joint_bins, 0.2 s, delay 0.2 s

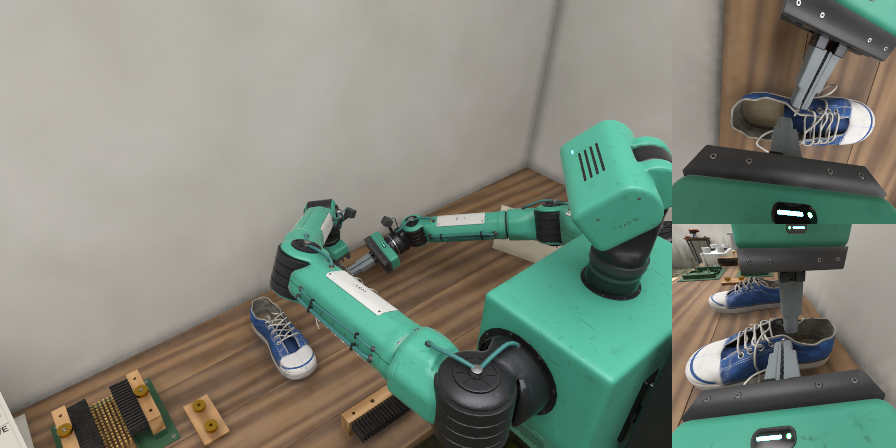R joints 60 28 -80 64 -35 40 -101, 724 -32 74, 18 92 -34, 98 -13 17, 2. L joints 89 6 -113 52 -67 64 -52, 743 9 86, -1 -19 -98, -100 2 0, 0. Torso joints 639. Base. Camera -200 650 1073, 67 -46 -59, -58 -81 -3

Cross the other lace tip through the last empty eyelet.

128 128 128 128 128 128 128 0 128 127 126 130 126 128 130 35 128 128 128 128
